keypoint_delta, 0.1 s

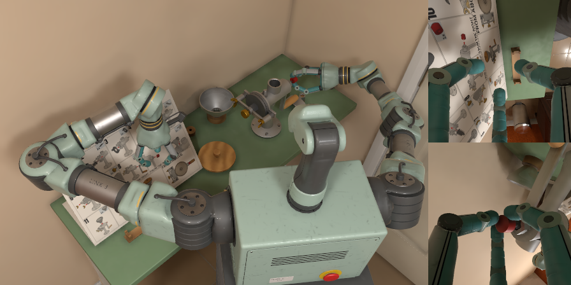R 277 1068 1118, -95 25 19, -22 -9 -97, 11, tips 0 -10 142, 16 6 144, -14 4 144. L -159 1018 743, 0 100 -1, 90 -1 -43, 45, tips 0 30 146, 26 -15 147, -26 -15 147. Base. Camera 1227, 0 79 62, 100 0 0

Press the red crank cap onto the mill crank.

R498500498497499489502501510t500505497i474492484m527494483 L500500500504500498496500502t500500500i500500500m501500500 B500500500
